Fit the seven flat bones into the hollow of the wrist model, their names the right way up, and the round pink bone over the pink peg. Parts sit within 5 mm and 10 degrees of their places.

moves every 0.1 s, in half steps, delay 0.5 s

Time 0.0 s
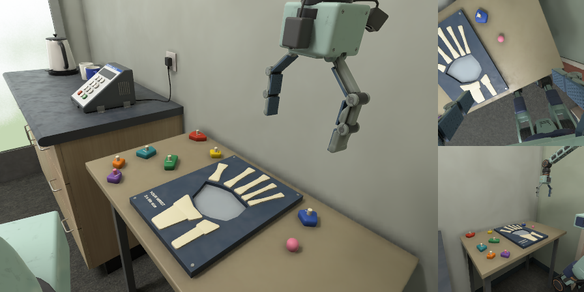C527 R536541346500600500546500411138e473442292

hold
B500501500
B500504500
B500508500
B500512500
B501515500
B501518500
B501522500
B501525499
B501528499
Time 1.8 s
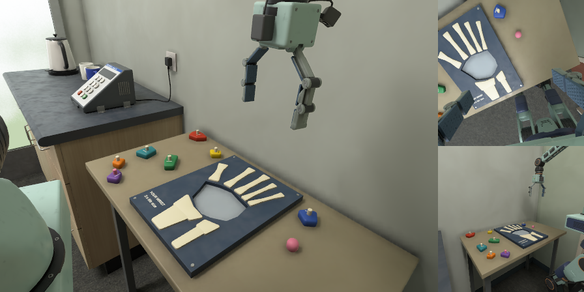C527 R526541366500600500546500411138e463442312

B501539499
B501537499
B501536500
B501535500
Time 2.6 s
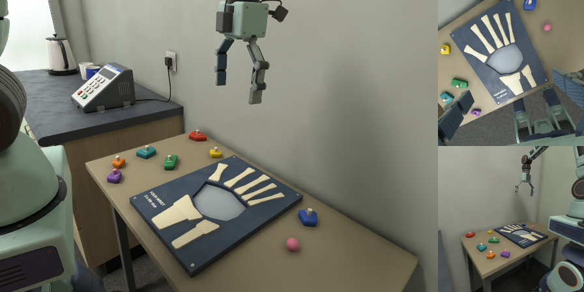C527 R511541396500600500546500411138e449442341

B501523499
B500520500
B500516500
B500512500
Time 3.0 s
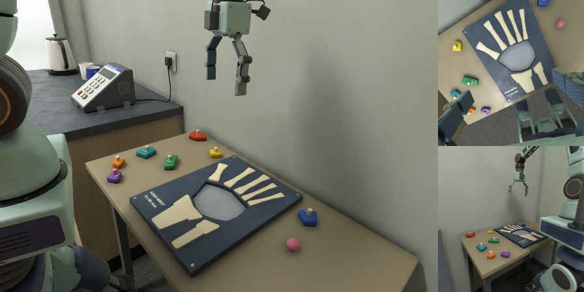C527 R506541407500600499546500411138e442442355

B501509500
B500505500
hold
hold
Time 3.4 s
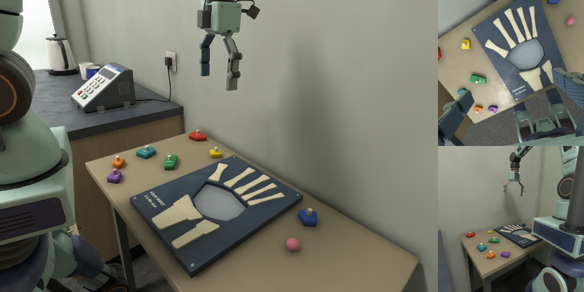C527 R501541418500600499546500411138e438442364

hold
hold
hold
R489508502500500500460
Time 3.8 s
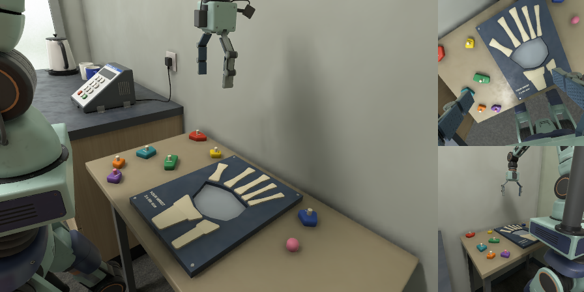C527 R499541422500600499546500411138e436442367

R473518508500500500460
R448534517500502500460
R431548521500502500460
R418558525500502500460
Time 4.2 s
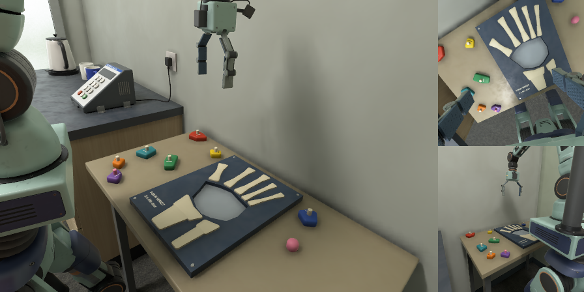C527 R499541421500600500546500411138e436442367

R412560527500502500460
R410562528500502500460
R412560527501502501460
R412560527501502501463
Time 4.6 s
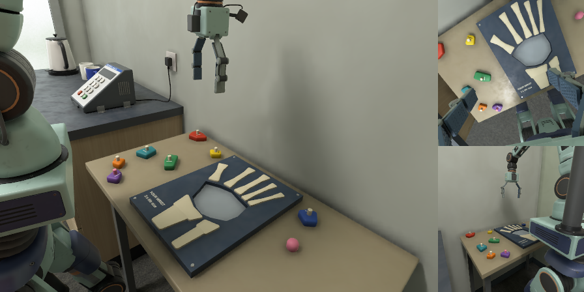C527 R493545423500600500545500411122e434442367

R412560527500502500500
R412562527500502500500
R412562527501504501500
R411560526
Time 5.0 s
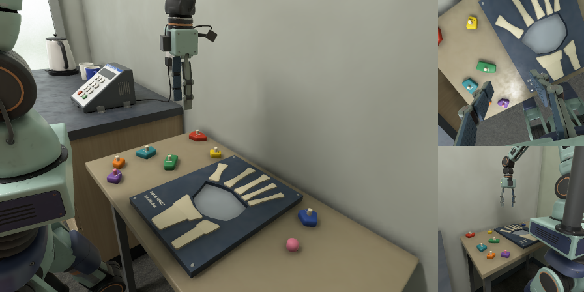C527 R475558429500600499544499410064e431441369

R412560527501502501500
R409562527501502501500
R412562527
R415566525501502501500
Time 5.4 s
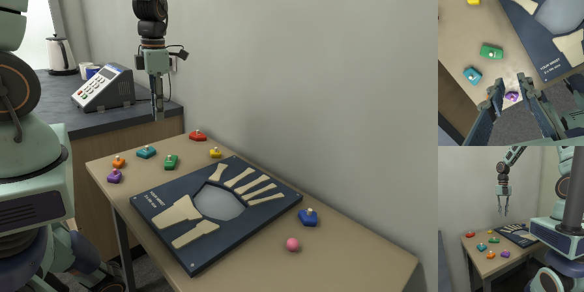C527 R456572435501600499542499409027e431443375

R421570525501504501500
R439566519
R455560513
R474548507
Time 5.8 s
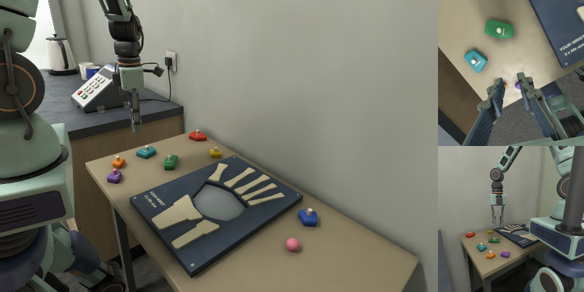C527 R439583440500600499540499409027e430446387

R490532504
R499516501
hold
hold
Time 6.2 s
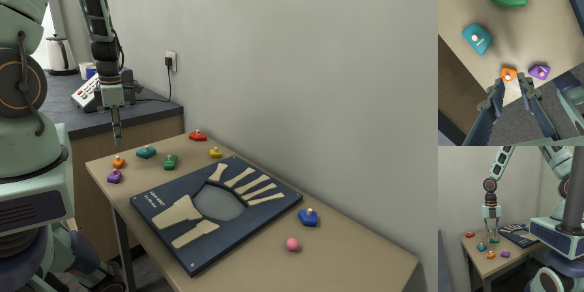C527 R420600446500600499538499408027e426454402

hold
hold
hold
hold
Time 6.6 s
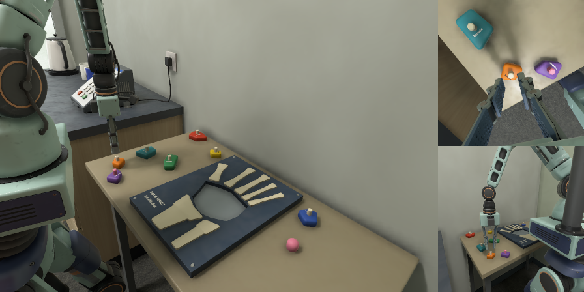C527 R417607447500600500538500408027e424458409

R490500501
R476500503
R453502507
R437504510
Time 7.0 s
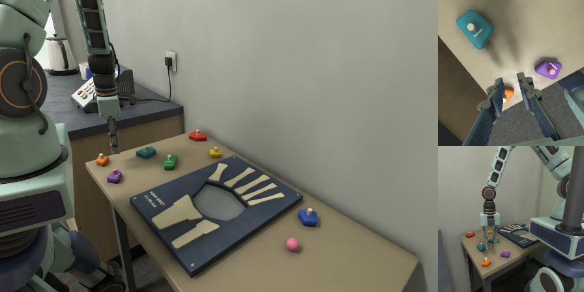C527 R417607447500600500538500408027e424458409

R439516509499502499500
R453528507
R474534504499500501500
R491530502
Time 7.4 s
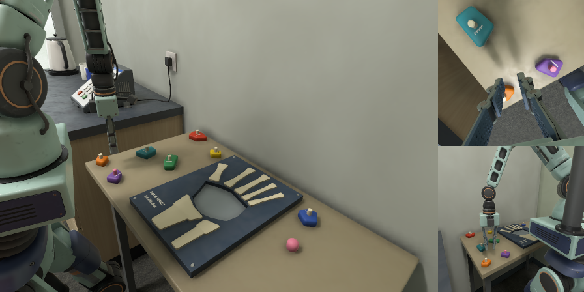C527 R414607447500600500538500408027e422458409

R500522500
R500516500500500500480
R500508500
hold
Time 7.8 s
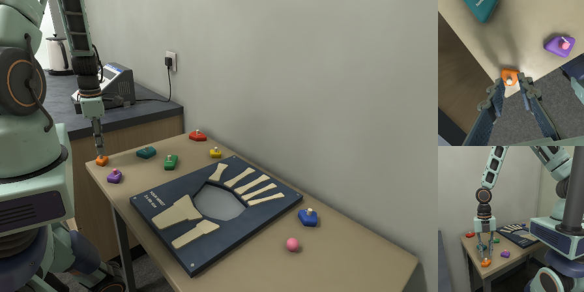C527 R402611449501600499538499407027e413461413

hold
hold
hold
R500498500500500500495
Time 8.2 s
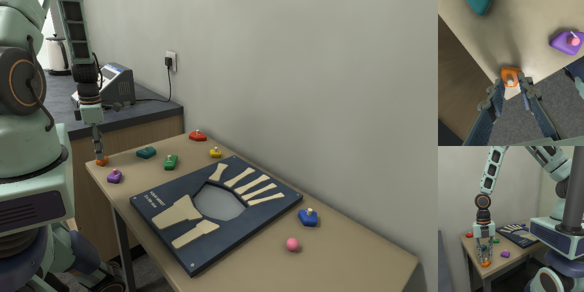C527 R402616449501600499538499407026e412465417

R500484500
R501468499
R507444496500496500500
R520428493500492500500
R552436483500482500500
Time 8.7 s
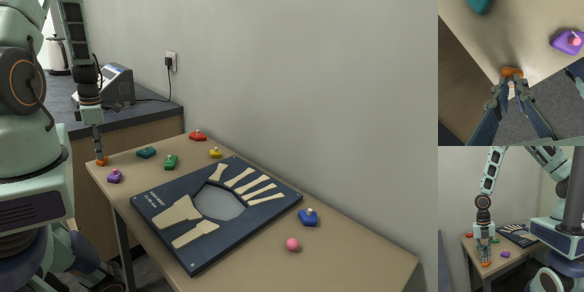C527 R402616449501600499538499407012e412465417

R580458472500472500500
R598482466500464500500
R606494465500460500500
R607500464499460499500e573496468
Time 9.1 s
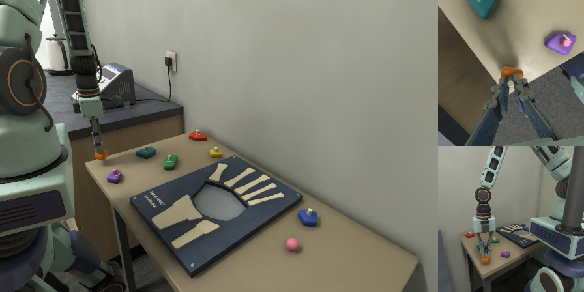C527 R402610449501600499539499408011e414461412

R609500463499458499500e573498465
R609500463499458499500
R606498463499458499500
R606500463499458499500
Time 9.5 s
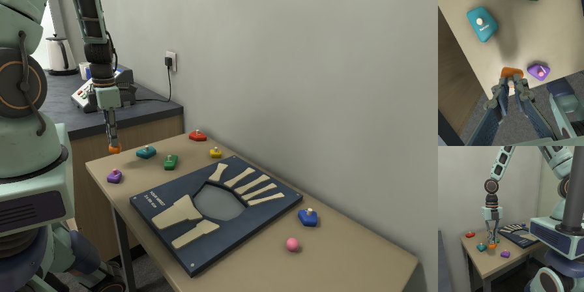C527 R420599443500600500559500419011e425453401

R606500463500460500500
R609498463500458500500
R609498463500458497500
R606498463499458499500
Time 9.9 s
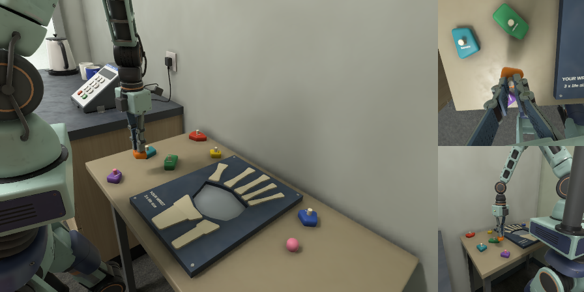C527 R443599434500600499581499441011e440452393

R607498464499458499500
R606500463500462500500
R601506464501468499500
R580518472500478497500
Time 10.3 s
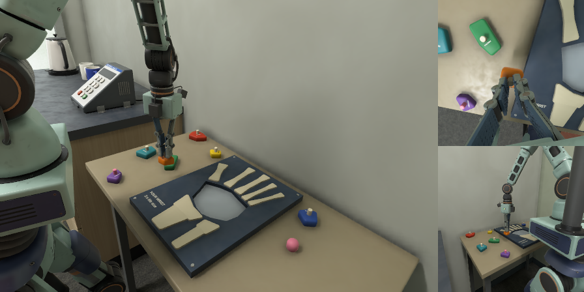C527 R466599426500600499595500469011e454454383

R555530481500488497500
R529532490
R513526497
R503514500
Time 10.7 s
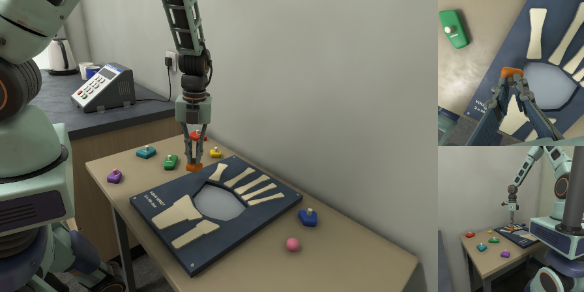C527 R489599418499600499600501498011e466458372

hold
hold
R497506500
R496514498
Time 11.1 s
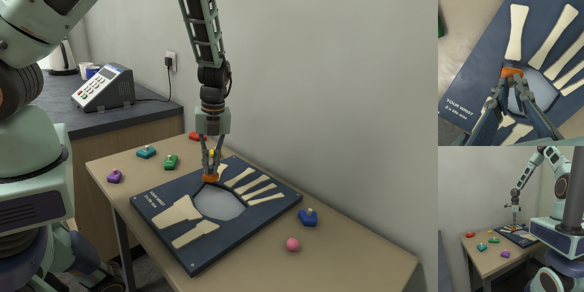C527 R499605414500600500600500506011e474464368

R496520498499500501500
R499520499
R500520500
R499520501
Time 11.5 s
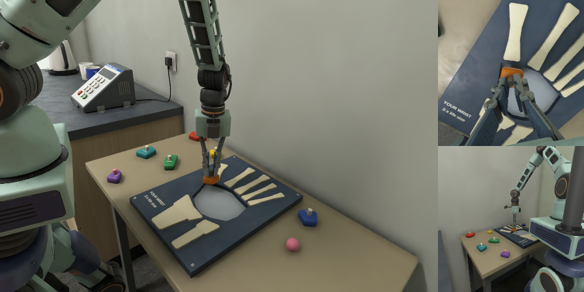C527 R499607414501600499600499506011e475465369

R498514504
R498510504
R499508501
R499508501500500500512
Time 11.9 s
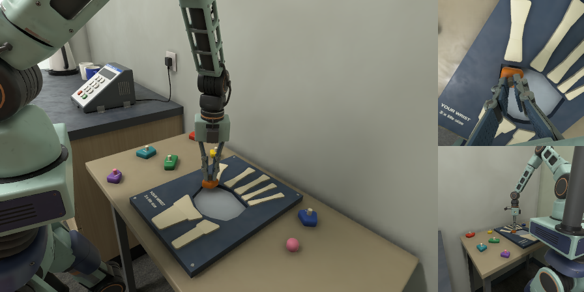C527 R499611414500600499600500506011e477467371

hold
hold
hold
R500496500
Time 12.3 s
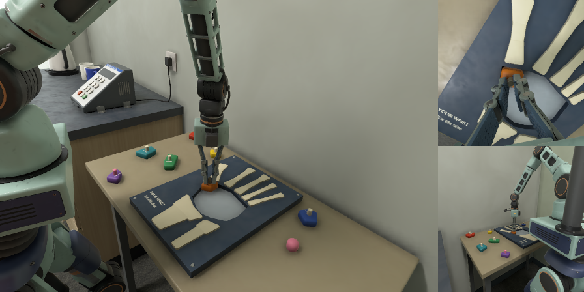C527 R498614414500600499600500506011e478469373

R500486500
R500472503
R496456517e487480479
R492446536503500500500e482478486
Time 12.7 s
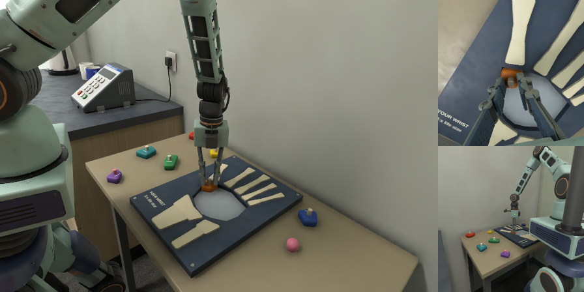C527 R498615415500600499600500506024e478470374

R489456566504500502500
R484474594506500500500
R481492605506502500500
R481498605507502502500
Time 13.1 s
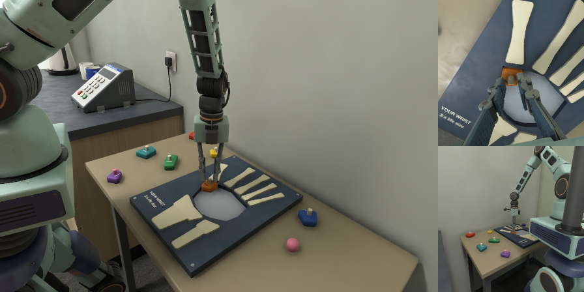C527 R498612415500600499600500506024e477468373

R481500605507502502500
R481502605508502501500
R479502606508502501500
R481500605508502501500
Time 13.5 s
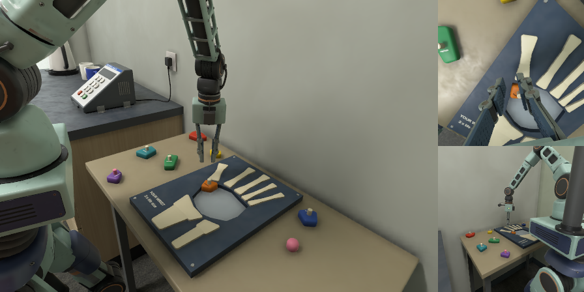C527 R496603431500600502600500506024e474466375

R481500605510502499500
R482500607510500499500e497538551
R484500605508500501500e494542551
R484502605508502501500e490546555
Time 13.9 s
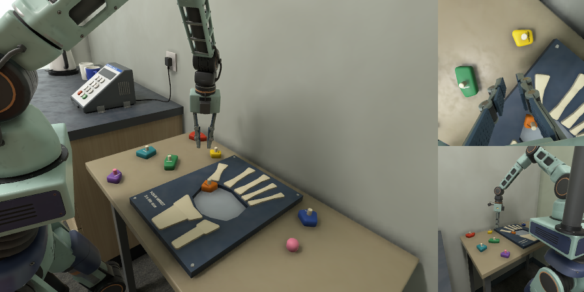C527 R491603454499600507600501504024e474471386

R481504605507502499500e482546556
R481504602509502498500e482548556
R483510587507502499500
R489516566507502499500
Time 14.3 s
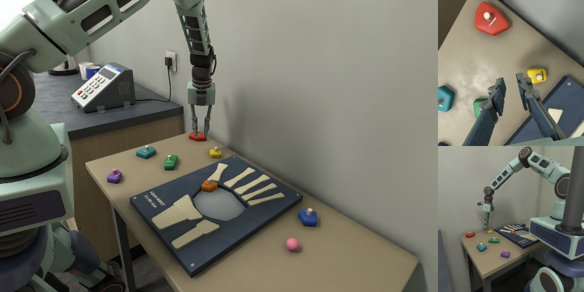C527 R488603477499599512600501504024e473479398

R495520542
R497520521
R499514508503500500500
hold
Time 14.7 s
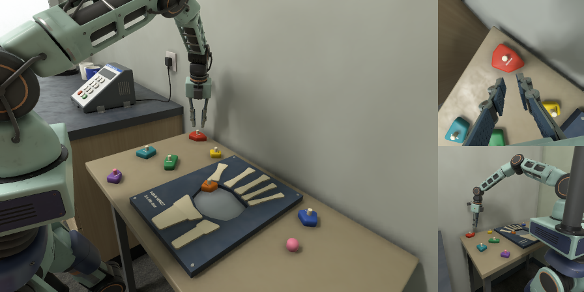C527 R484604497499599516600500502024e470490411

hold
hold
R500510500500500500503
R501522501
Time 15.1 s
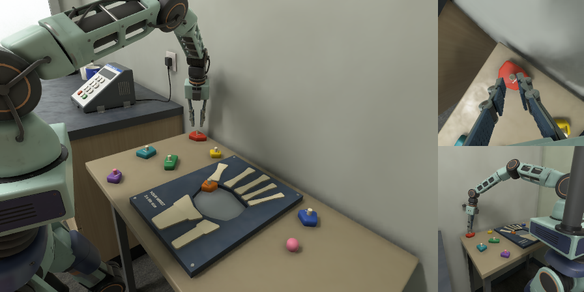C527 R482608508500598519600500502024e468498418

R501530501
R501530501
R500526500
R500516500500500497480
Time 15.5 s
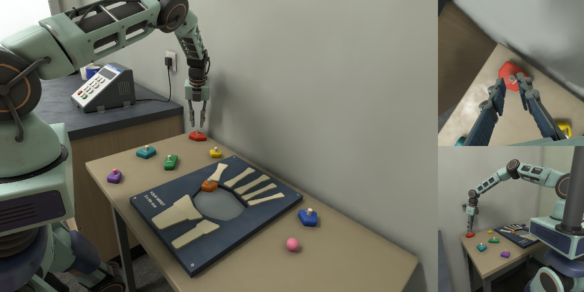C527 R482608508500598520600500502024e468498417

R500508500
R500502500500500500500
hold
R500500500
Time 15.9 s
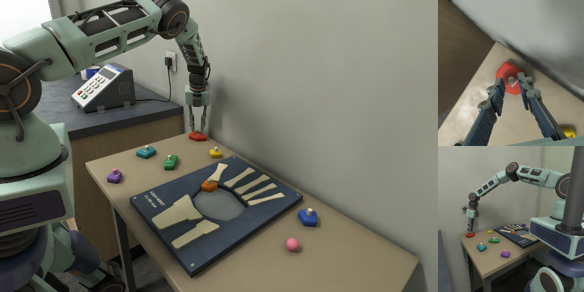C527 R483614508499598520600500502027e468502419

hold
R499498501
R500484500
R499466499
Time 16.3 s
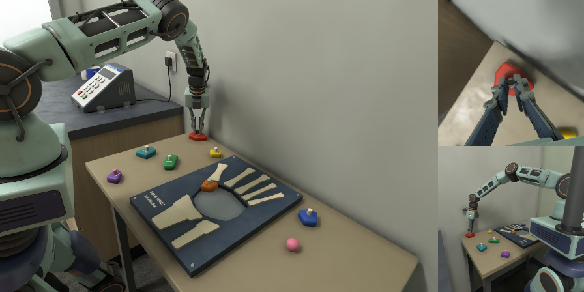C527 R483616508500598520600499502012e468503419

R502440490500502500500
R501424477500508500500
R508434445500520500500
R511458413500534500500
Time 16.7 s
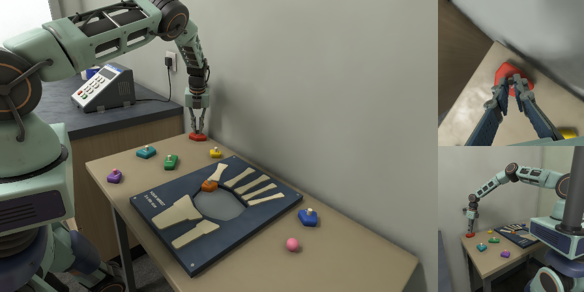C527 R483616508500598520600499502012e468503419

R514482395499542501500
R513494387499546501500
R514500389499546501500
R515500388497548500500
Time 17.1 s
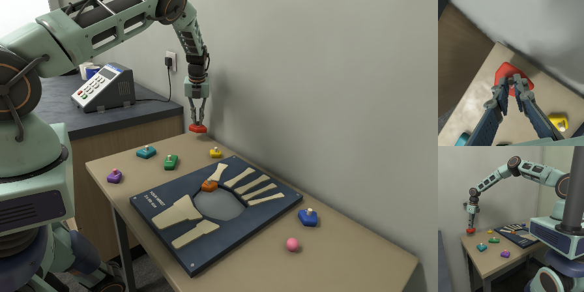C527 R483605506501598520600499499012e468494416

R516500385497548500500
R514500386499548501500e471454464
R514498386499548501500e472460466
R514498386497548500500e471464470
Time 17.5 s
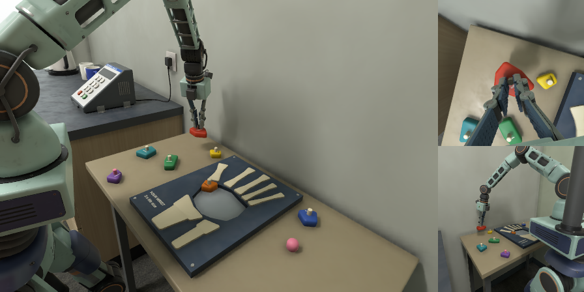C527 R486599482508598520594499466012e465475404

R514500389497546500500
R515500388499546499500
R516500385500548500500
R514498386499548501500
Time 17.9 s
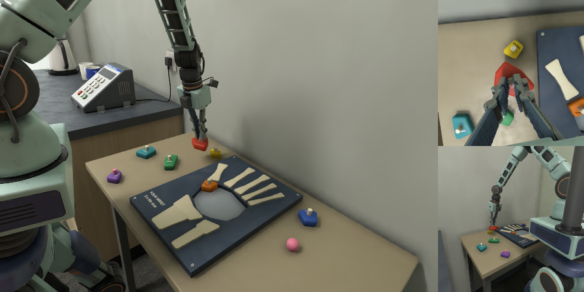C527 R489599460513598516578499438012e458463396

R515500388497544500500
R515506393497538500500
R511518413499524499500
R508528440500512500500
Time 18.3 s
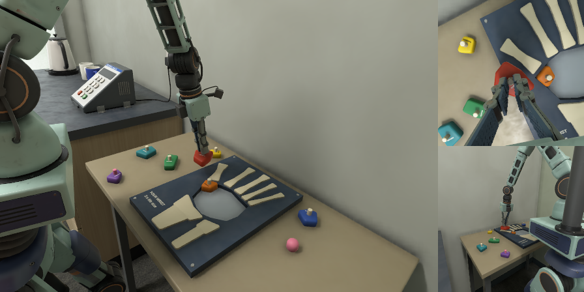C527 R492599432519598510548499412012e452456390

R503532468
R502526487
R500514497
hold
